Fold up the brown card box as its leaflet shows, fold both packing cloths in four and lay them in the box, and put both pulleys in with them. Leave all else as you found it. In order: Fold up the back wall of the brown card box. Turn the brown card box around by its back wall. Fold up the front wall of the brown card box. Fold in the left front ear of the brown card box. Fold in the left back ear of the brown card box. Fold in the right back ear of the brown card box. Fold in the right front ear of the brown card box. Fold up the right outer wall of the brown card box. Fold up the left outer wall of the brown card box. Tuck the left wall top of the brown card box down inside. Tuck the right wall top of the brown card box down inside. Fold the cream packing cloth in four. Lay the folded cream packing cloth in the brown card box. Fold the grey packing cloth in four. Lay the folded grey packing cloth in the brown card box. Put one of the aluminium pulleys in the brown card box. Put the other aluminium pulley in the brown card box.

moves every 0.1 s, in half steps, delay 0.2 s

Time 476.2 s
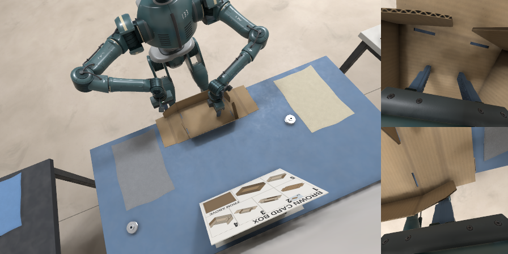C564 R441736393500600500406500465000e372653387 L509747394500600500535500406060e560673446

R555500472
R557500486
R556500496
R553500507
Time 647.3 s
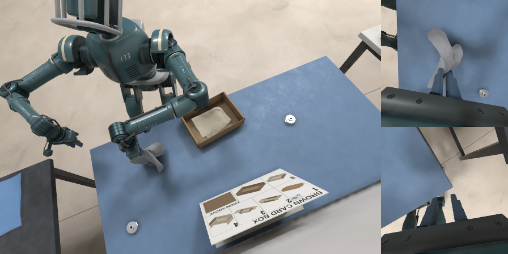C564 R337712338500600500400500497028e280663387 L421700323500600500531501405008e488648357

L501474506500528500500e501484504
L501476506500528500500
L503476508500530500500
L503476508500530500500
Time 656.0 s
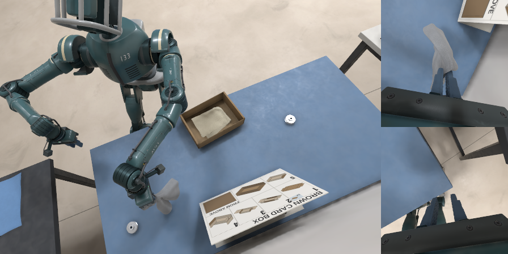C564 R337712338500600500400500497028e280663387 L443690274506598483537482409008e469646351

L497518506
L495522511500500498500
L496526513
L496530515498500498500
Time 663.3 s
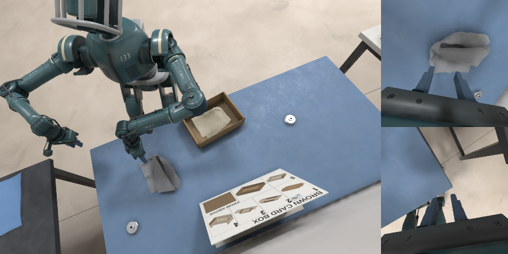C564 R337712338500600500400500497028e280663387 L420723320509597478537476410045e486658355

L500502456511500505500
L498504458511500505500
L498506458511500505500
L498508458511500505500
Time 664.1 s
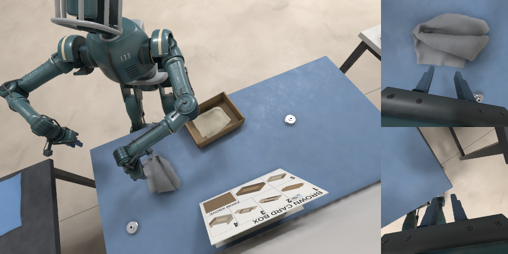C564 R337712338500600500400500497028e280663387 L420726303502600495537494407045e477662351

L500512472506500503500
L499510478
L500506486502500502500
hold
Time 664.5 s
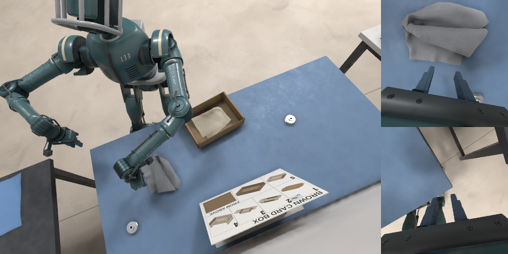C564 R337712338500600500400500497028e280663387 L420728296500600500538500407045e471664350

hold
hold
L504512497
L505524495
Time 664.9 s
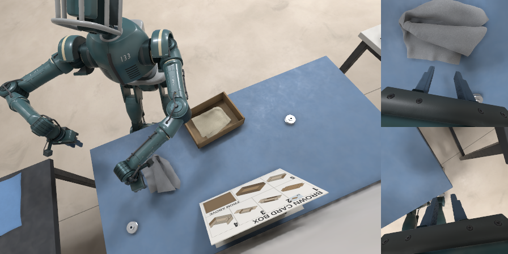C564 R337712338500600500400500497028e280663387 L420728295500600500538500407045e471665350

L509534495
L511536494
L513540494
L511540492
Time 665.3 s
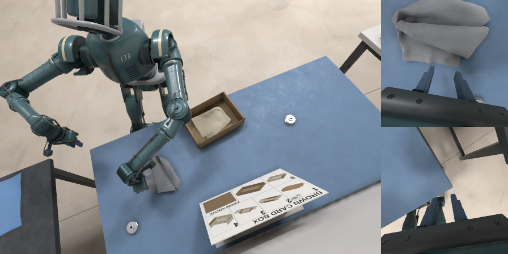C564 R337712338500600500400500497028e280663387 L422735294500600500538500407045e470668350

L509536495
L508530497
L504526497
L502524498
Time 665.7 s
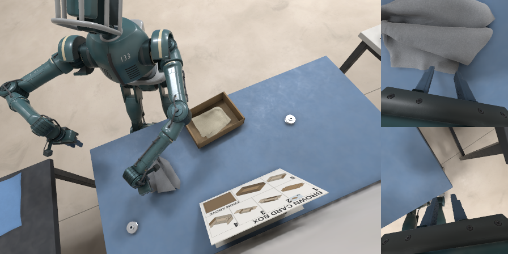C564 R337712338500600500400500497028e280663387 L424742293500600500537500407045e470672351

L500520500
L500518500
L500514500
L500510500
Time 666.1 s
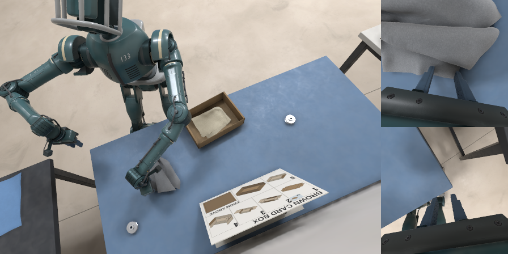C564 R337712338500600500400500497028e280663387 L424746293500600500537500407045e469674351

hold
hold
L500504500500500500497
hold
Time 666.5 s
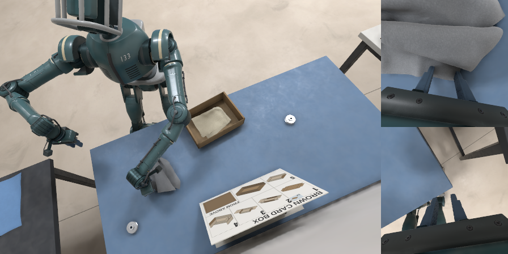C564 R337712338500600500400500497028e280663387 L424747293500600500537500407045e469675351

L500504500500500500497
hold
L500502500500500500497
hold
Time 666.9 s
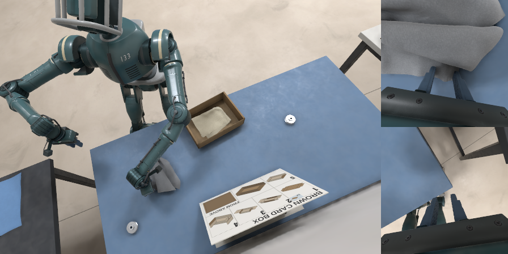C564 R337712338500600500400500497028e280663387 L424747293500600500537500407039e469675351

L500504500500500500497
hold
L500502502500500500497
hold
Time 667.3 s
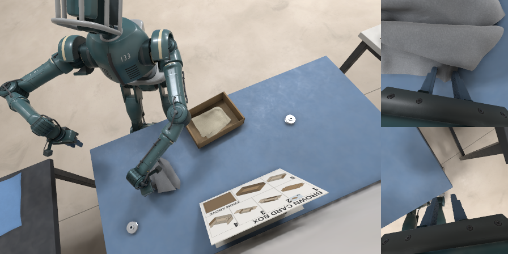C564 R337712338500600500400500497028e280663387 L424747293500600499537500407033e469675351

L502504500502500500497
Le496496501
L500502500500500500497
hold
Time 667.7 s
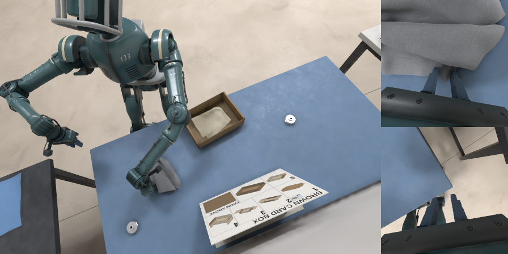C564 R337712338500600500400500497028e280663387 L424747293500600500537500407027e468675351

L500504500500500500497
hold
L500502500500500500497
hold
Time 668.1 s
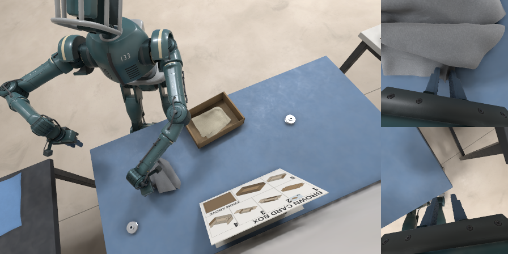C564 R337712338500600500400500497028e280663387 L424747293500600500537500407021e468674351

L502504500500500500497
hold
L502502500500500500497
hold
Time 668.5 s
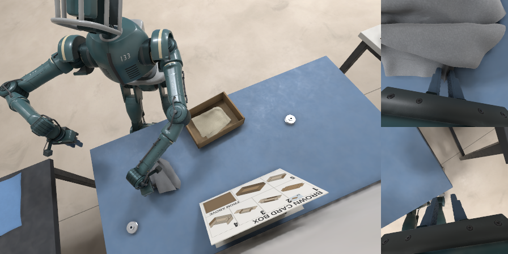C564 R337712338500600500400500497028e280663387 L424747293500600500537500407015e469674351

L500504500500500500497
hold
L500502502502500500497
hold
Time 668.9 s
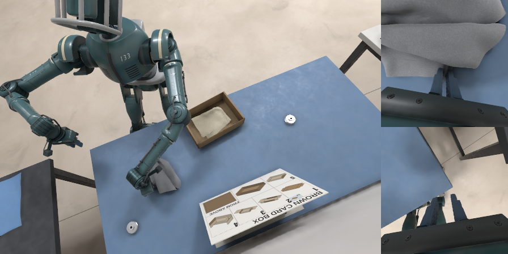C564 R337712338500600500400500497028e280663387 L424747293500600499537500407009e469674351

L500504500500500500497
hold
hold
L500502500500500500508
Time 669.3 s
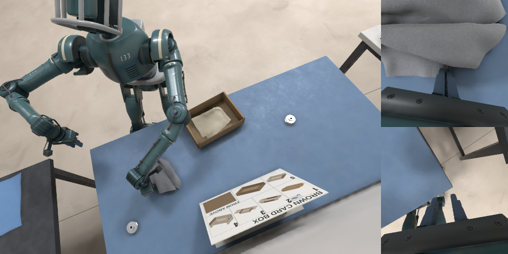C564 R337712338500600500400500497028e280663387 L424747293500600500537500407002e469674351

hold
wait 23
L500498500500498500506
L502492502
L502484502
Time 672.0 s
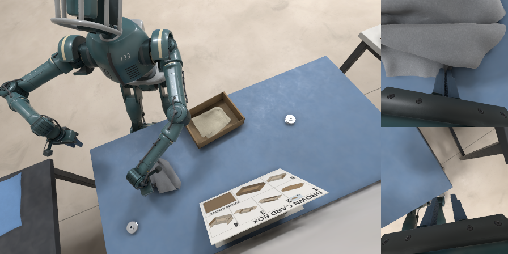C564 R337712338500600500400500497028e280663387 L424747293500600500537500407003e469674351

L502476500
L500468502502498500500
L500464502
L501458504500498500500
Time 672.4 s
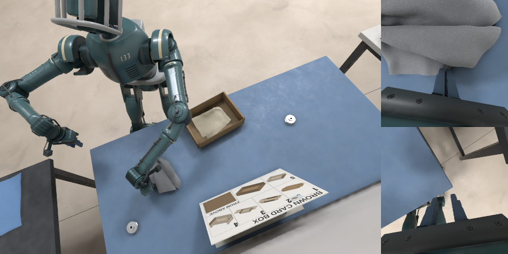C564 R337712338500600500400500497028e280663387 L424744293500600500538500408003e470672351

L501454504500496500500
L503452504500494500500e514470502
L503452504500492500500e510470499
L505454505500488500500e512472500
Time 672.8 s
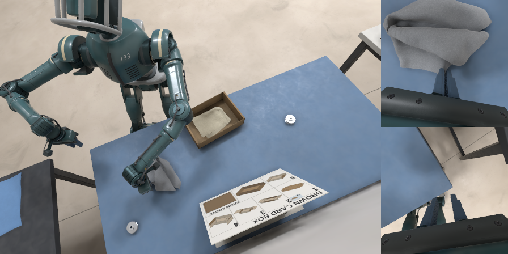C564 R337712338500600500400500497028e280663387 L424733294500600500541500409003e473667351

L505454507500484500500
L503452508500484500500
L503454510502484500500
L503452508502484500500
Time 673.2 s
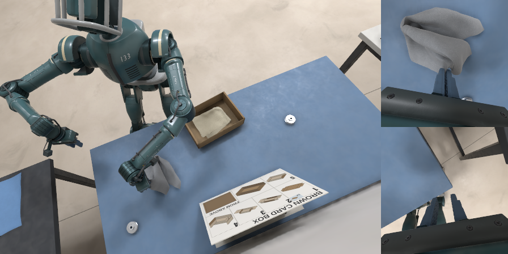C564 R337712338500600500400500497028e280663387 L425725295500600499549500413003e475662351

L505452509500482500500
L505452509500482500500
L505454509500484500500
L505454509500484500500
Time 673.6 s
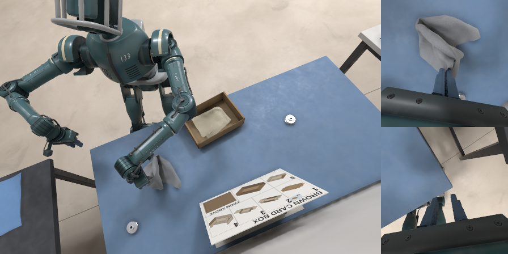C564 R337712338500600500400500497028e280663387 L426715297500600500559500420003e478657352

L505454509500484500500
L505452507502484500500
L503454508502482500500e503468506
L503452508500478500500e503472504
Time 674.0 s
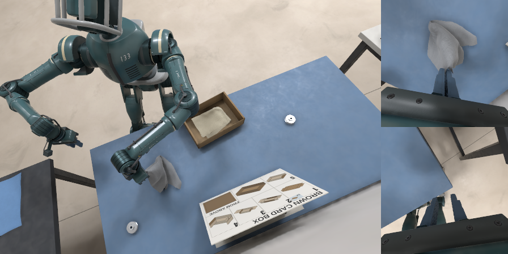C564 R337712338500600500400500497028e280663387 L427705299500600500568500427003e480653353

L503452508500476500500e503472506
L503454508500474500500e501476504
L505452505500474500500
L505454505502474500500
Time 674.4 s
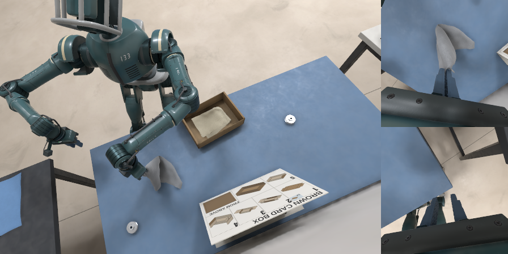C564 R337712338500600500400500497028e280663387 L428695301500600500579500439003e480647354

L505452505502472500500
L503452506500472500500
L503452506500474500500
L505454505500474500500
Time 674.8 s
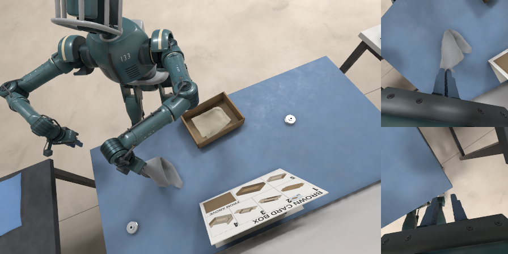C564 R337712338500600500400500497028e280663387 L429685302500600500590500456003e480642355

L503452506500472500500
L503452506500472500500
L503452506500474500500
L505454505500474500500
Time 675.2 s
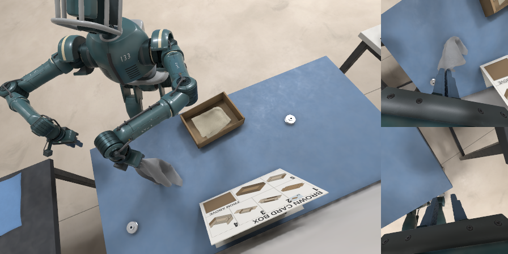C564 R337712338500600500400500497028e280663387 L429675303500600500597500475003e479638356

L505452505500474500500e491470507
L503452506500472500500e489468510
L503452506500472498500e487464512
L503454504500472500500e485462512
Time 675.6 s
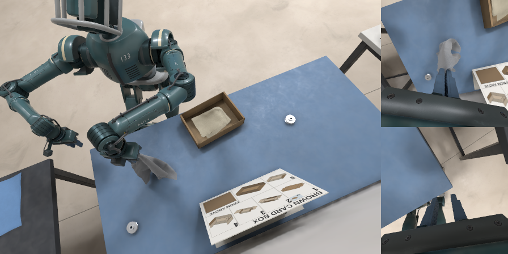C564 R337712338500600500400500497028e280663387 L430665304500600500600500493003e477632357

L505452503500474500500e485464512
L505452503500474500500e484466514
L503452504500474500500e480464515
L503458504500476500500e482472513
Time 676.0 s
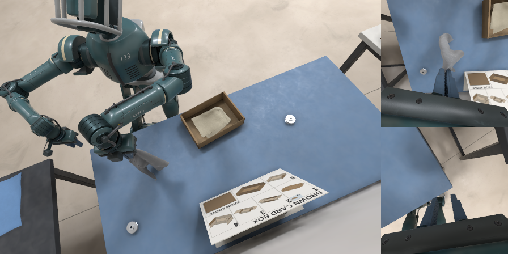C564 R337712338500600500400500497028e280663387 L431654305500600500599500513003e474625360

L503462504500478500500e483480508
L502470502500482500500e485486506
L502474502500486500500
L500480502500488500500
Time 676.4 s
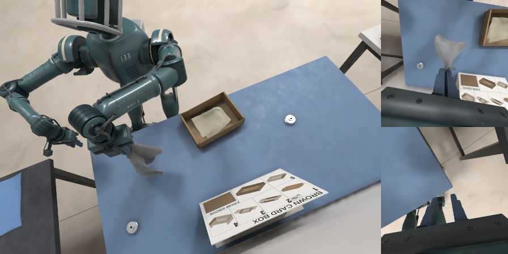C564 R337712338500600500400500497028e280663387 L432646305500600500595500530003e471620362

L500486502500492500500
hold
hold
hold
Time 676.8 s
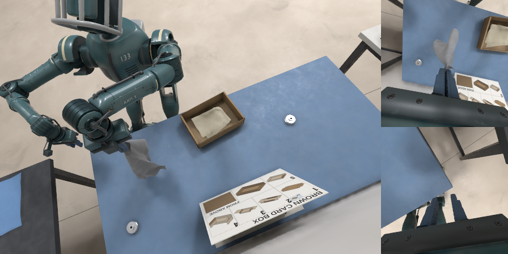C564 R337712338500600500400500497028e280663387 L432642306500600500593500537003e469619363

hold
hold
hold
hold
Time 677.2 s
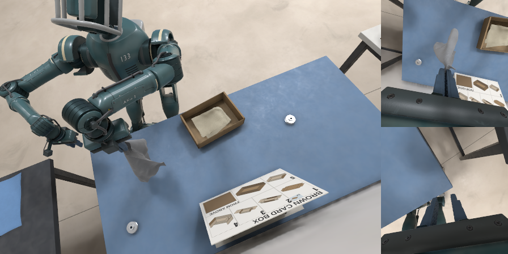C564 R337712338500600500400500497028e280663387 L432642306500600500593500537003e469619363

hold
L500498500
hold
hold
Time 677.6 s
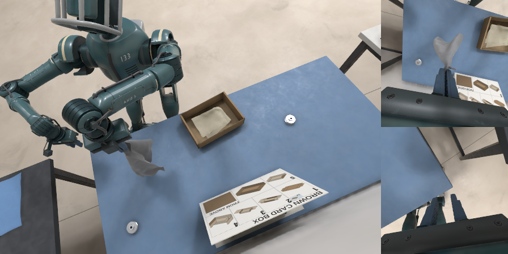C564 R337712338500600500400500497028e280663387 L432642306500600500593500537003e469619363

L500500500
hold
hold
hold
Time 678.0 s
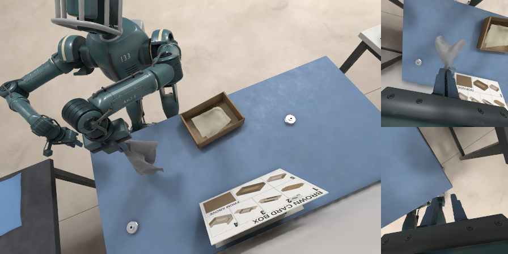C564 R337712338500600500400500497028e280663387 L432642306500600500593500537003e469619363

hold
hold
hold
hold
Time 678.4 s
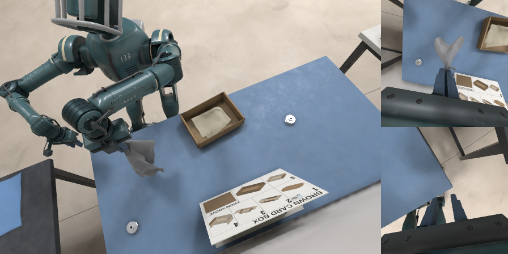C564 R337712338500600500400500497028e280663387 L432642306500600500593500537003e469619363

hold
hold
hold
hold
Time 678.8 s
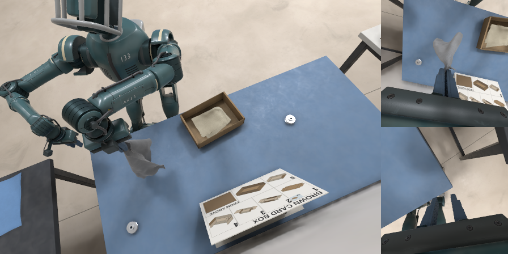C564 R337712338500600500400500497028e280663387 L432642306500600500593500537003e469619363

hold
hold
hold
hold
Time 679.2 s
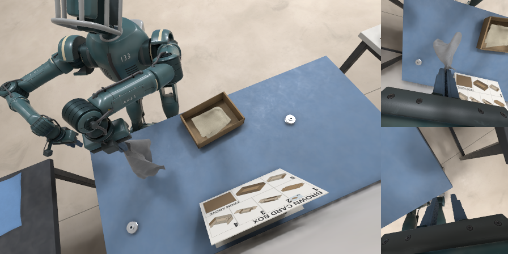C564 R337712338500600500400500497028e280663387 L432642306500600500593500537003e469619363

hold
hold
hold
hold
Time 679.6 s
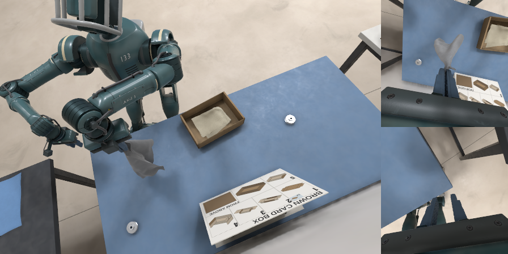C564 R337712338500600500400500497028e280663387 L432642306500600500593500537003e469619363

hold
hold
hold
hold
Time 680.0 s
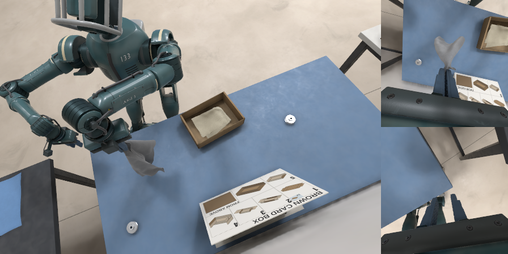C564 R337712338500600500400500497028e280663387 L432642306500600500593500537003e469619363

hold
hold
hold
hold
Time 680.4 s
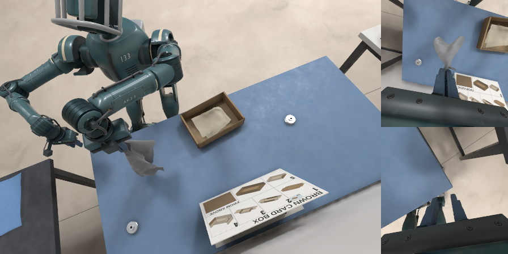C564 R337712338500600500400500497028e280663387 L432642306500600500593500537003e469619363

hold
hold
hold
hold
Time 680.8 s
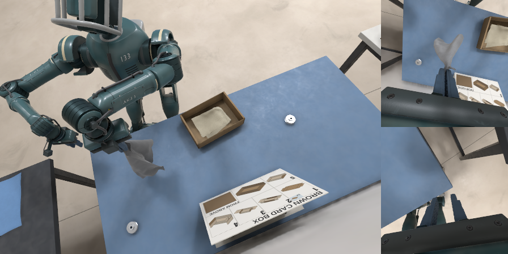C564 R337712338500600500400500497028e280663387 L432642306500600500593500537003e469619363

hold
hold
hold
L498500500500502500500
L496500499500506500500
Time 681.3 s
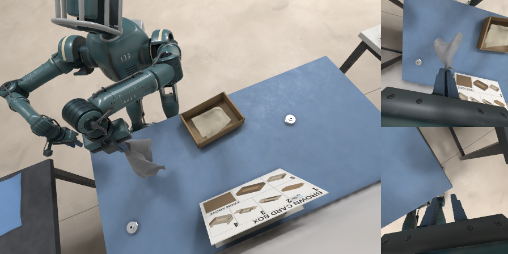C564 R337712338500600500400500497028e280663387 L432642306500600500593500537003e469619363

L494500499500510498500
L490500499498514498500
L486500500496518499500
L486500498496522499500
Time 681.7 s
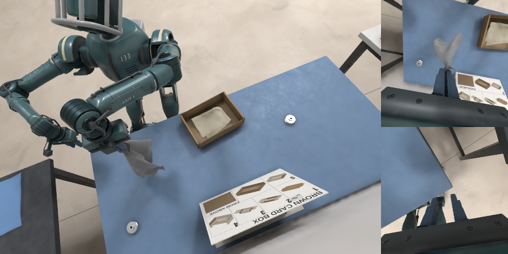C564 R337712338500600500400500497028e280663387 L430642306501600499595499531003e468619363

L484500498495526497500
L481502496495530497500
L480500499495530497500
L480500499495530497500
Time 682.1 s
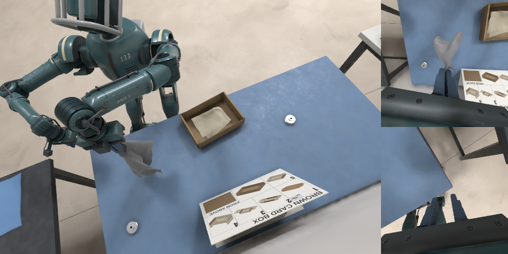C564 R337712338500600500400500497028e280663387 L427642305502600495599498513003e466619362

L480500499495530497500
L479500497495530497500
L479500497495530497500e492494503
L479500497494530497500e492494503
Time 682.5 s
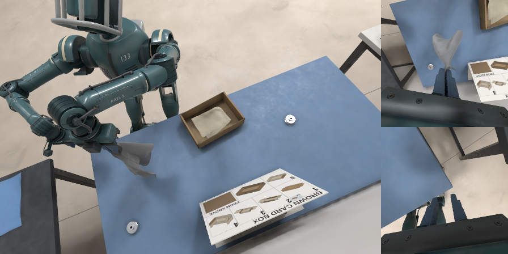C564 R337712338500600500400500497028e280663387 L423642305503600492600496491003e464619362

L480500499494530497500e494496501
L480500499495530497500
L480500499495530497500
L479502497495530497500
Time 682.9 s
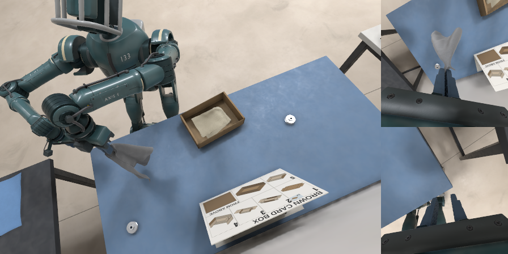C564 R337712338500600500400500497028e280663387 L418642304504599487595493470003e462618362

L479500497495530497500
L479500497495530497500
L480500499495530497500
L480500499495530497500
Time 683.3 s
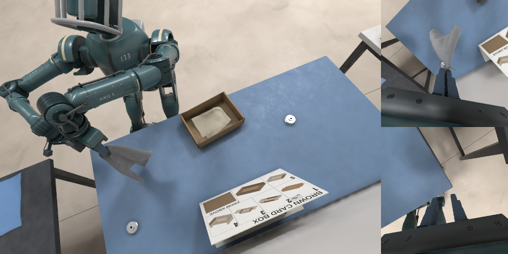C564 R337712338500600500400500497028e280663387 L414642304503599483586489450003e460618362

L478500499494530497500
L477500497494530497500
L479500497495530497500
L480500499496530499500e494496501
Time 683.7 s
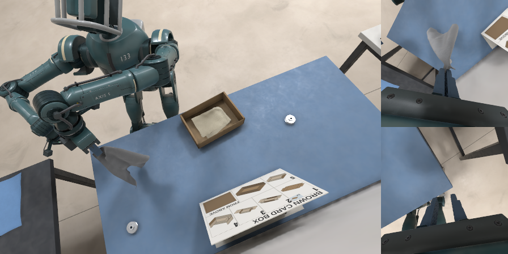C564 R337712338500600500400500497028e280663387 L410642303501598479573485433003e459619362

L478500499496530499500
L480500499495530497500
L477500497495530497500
L477500497495530497500
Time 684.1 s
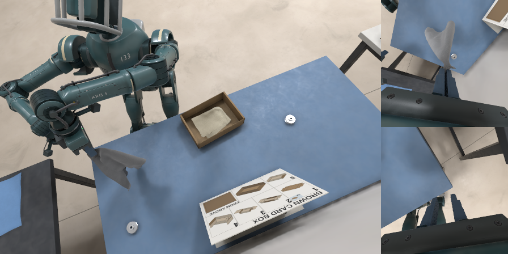C564 R337712338500600500400500497028e280663387 L405642303498597476556481419003e457619362

L480500499495530497500
L480500499494530497500
L478500499494530497500
L478500499495530497500
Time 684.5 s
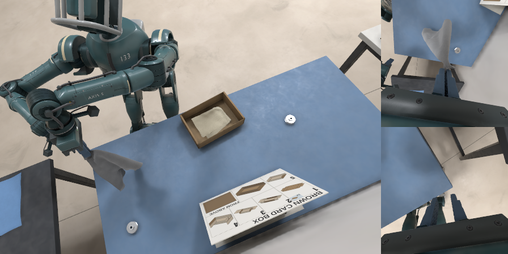C564 R337712338500600500400500497028e280663387 L401642302495596474537477410003e456619361

L478500499495530497500
L480500499495530497500
L478500499495530497500e490500501
L478500499495530497500e490500501
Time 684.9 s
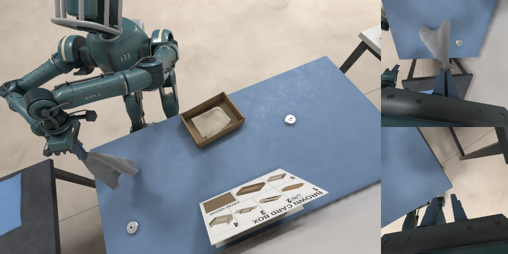C564 R337712338500600500400500497028e280663387 L395642302491596472513473405003e454620361

L478500499494530497500e492500501
L480500499494530499500e494502497
L480500499496530499500e492500499
L478500499495530497500e488502498
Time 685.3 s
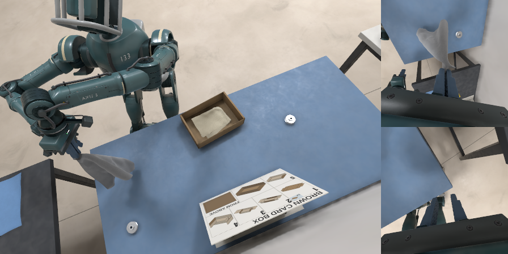C564 R337712338500600500400500497028e280663387 L391642302487595471494470405003e452621361

L480500499495528497500
L482500498495524497500
L486500498496520499500
L488500500498516498500
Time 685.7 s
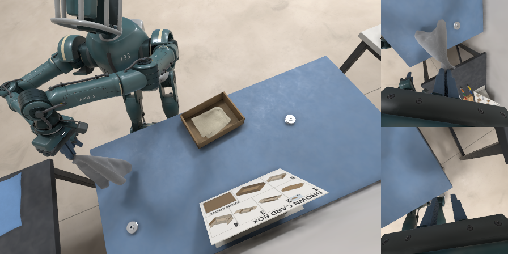C564 R337712338500600500400500497028e280663387 L387642302484594471474467409003e449621360

L492500501498512498500
L494500501498508498500
L496500501500506500500
L498500500
